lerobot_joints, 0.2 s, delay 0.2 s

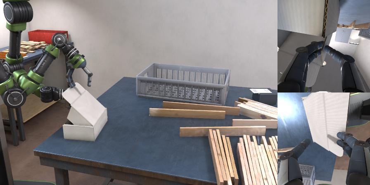R joints -37 14 125 -29 -102 -153, 472 -2 245, 8 -1 -100, -99 10 -8, 70, tips 0 -44 145, 12 42 147, -12 43 147. L joints -33 -29 109 -94 -48 7, 463 92 116, 90 -42 -9, 43 90 0, 0, tips 0 9 144, 12 -5 146, -12 -6 146. Torso joints 639. Base. Camera 909 -1401 717, -9 94 -34, 100 10 -1
{"right_j1.pos": -37.0, "right_j2.pos": 14.1, "right_j3.pos": 125.5, "right_j4.pos": -29.4, "right_j5.pos": -101.8, "right_j6.pos": -153.5, "right_grip.pos": 55, "right_thumb_x.pos": 0.0, "right_thumb_y.pos": -44.3, "right_thumb_z.pos": 145.5, "right_index_x.pos": 11.5, "right_index_y.pos": 42.4, "right_index_z.pos": 146.7, "right_middle_x.pos": -11.5, "right_middle_y.pos": 42.8, "right_middle_z.pos": 147.0, "left_j1.pos": -33.3, "left_j2.pos": -29.2, "left_j3.pos": 108.7, "left_j4.pos": -94.2, "left_j5.pos": -48.2, "left_j6.pos": 7.4, "left_grip.pos": 0, "left_thumb_x.pos": 0.0, "left_thumb_y.pos": 9.0, "left_thumb_z.pos": 143.6, "left_index_x.pos": 11.5, "left_index_y.pos": -5.1, "left_index_z.pos": 146.0, "left_middle_x.pos": -11.5, "left_middle_y.pos": -5.6, "left_middle_z.pos": 145.5, "t1.pos": 638.5, "forward.pos": 0.0, "left.pos": 0.0, "turn_left.pos": 0.0}

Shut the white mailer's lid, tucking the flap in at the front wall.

{"right_j1.pos": -35.6, "right_j2.pos": 10.7, "right_j3.pos": 121.1, "right_j4.pos": -24.3, "right_j5.pos": -100.8, "right_j6.pos": -149.9, "right_grip.pos": 55, "right_thumb_x.pos": 0.0, "right_thumb_y.pos": -44.5, "right_thumb_z.pos": 145.5, "right_index_x.pos": 11.5, "right_index_y.pos": 42.7, "right_index_z.pos": 146.8, "right_middle_x.pos": -11.5, "right_middle_y.pos": 42.4, "right_middle_z.pos": 146.9, "left_j1.pos": -33.1, "left_j2.pos": -29.0, "left_j3.pos": 108.5, "left_j4.pos": -93.8, "left_j5.pos": -47.9, "left_j6.pos": 6.8, "left_grip.pos": 0, "left_thumb_x.pos": 0.0, "left_thumb_y.pos": -3.1, "left_thumb_z.pos": 139.1, "left_index_x.pos": 11.5, "left_index_y.pos": 15.9, "left_index_z.pos": 132.9, "left_middle_x.pos": -11.5, "left_middle_y.pos": 5.4, "left_middle_z.pos": 140.1, "t1.pos": 638.5, "forward.pos": 0.1, "left.pos": 0.1, "turn_left.pos": 0.0}
